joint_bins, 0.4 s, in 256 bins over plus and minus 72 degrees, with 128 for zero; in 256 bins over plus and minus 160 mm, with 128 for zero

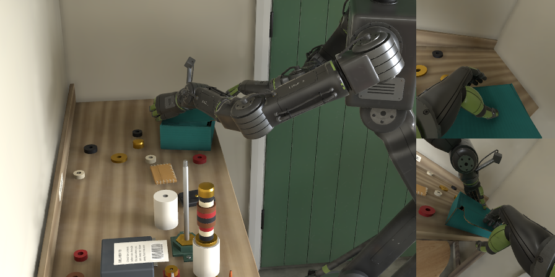R joints 25 35 -73 132 -32 -96 79, 403 -120 97, 48 -8 -87, 86 -16 49, 49, tips 15 14 125, 21 79 126, 4 78 126, -12 78 122, -27 80 109. L joints 60 8 -79 64 43 -25 94, 604 -140 93, -1 -82 -57, -99 -8 13, 80, tips 16 1 124, 21 -94 125, 4 -94 126, -12 -94 122, -27 -96 107. Torso joints 453. Base. Camera 181 1706 933, 15 -88 -45, -99 -17 0

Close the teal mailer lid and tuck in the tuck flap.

127 129 129 123 138 131 131 106 128 132 128 128 124 128 128 128 128 128 123 128 128 123 128 128 128 128 128 128 128 128 213 130 128 128 128 128 128 128 128 128 128 128 128 127 129 128 128 128 128 128
